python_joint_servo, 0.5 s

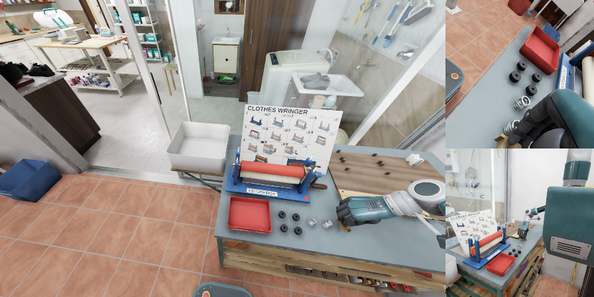R joints 76 85 -102 89 130 -67 -104, 382 -399 64, 1 1 -100, -1 100 1, 4, tips 15 35 124, 21 53 125, 4 55 125, -12 59 121, -28 57 109. Torso joints 794. Base. Camera 132 5 637, 69 10 -72, 14 -99 0
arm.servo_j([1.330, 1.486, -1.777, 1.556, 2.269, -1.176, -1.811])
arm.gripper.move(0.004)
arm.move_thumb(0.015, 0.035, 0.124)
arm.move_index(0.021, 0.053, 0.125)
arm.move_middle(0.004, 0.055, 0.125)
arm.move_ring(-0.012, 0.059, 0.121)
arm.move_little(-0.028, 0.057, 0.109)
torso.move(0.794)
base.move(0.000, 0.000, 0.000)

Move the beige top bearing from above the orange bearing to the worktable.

arm.servo_j([1.372, 1.440, -1.916, 1.510, 2.318, -1.103, -1.885])
arm.gripper.move(0.000)
arm.move_thumb(0.016, 0.042, 0.122)
arm.move_index(0.021, 0.047, 0.123)
arm.move_middle(0.004, 0.052, 0.123)
